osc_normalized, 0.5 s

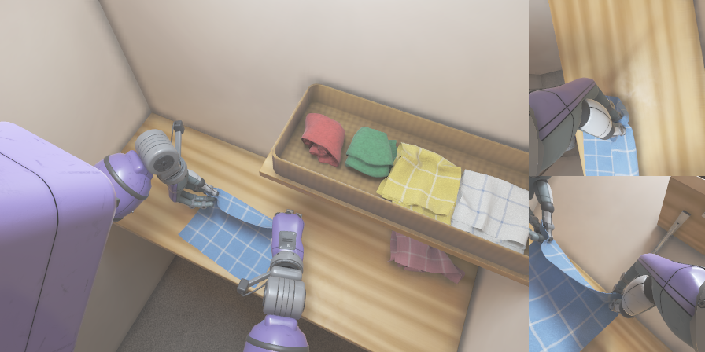R 493 -63 898, 46 17 -87, 81 31 49, 0, tips 15 42 124, 21 55 125, 3 51 125, -13 48 122. L 495 134 897, 29 -67 -69, 27 -63 73, 0, tips 16 -40 125, 21 -50 126, 4 -48 125, -13 -47 122. Base. Camera 183 -213 1748, 42 26 -87, 44 -90 -5

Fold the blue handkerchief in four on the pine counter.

[-0.133, -0.005, -0.052, -0.014, 0.021, -0.020, 1.00, 0.000, 0.000, 0.000, 0.000, 0.000, 0.000, 0.000, 0.000, 0.000, 0.000, 0.000, 0.000, -0.130, -0.005, -0.054, 0.059, 0.028, -0.002, 1.00, 0.000, 0.000, 0.000, 0.000, 0.000, 0.000, 0.000, 0.000, 0.000, 0.000, 0.000, 0.000, 0.000, 0.000, 0.000]
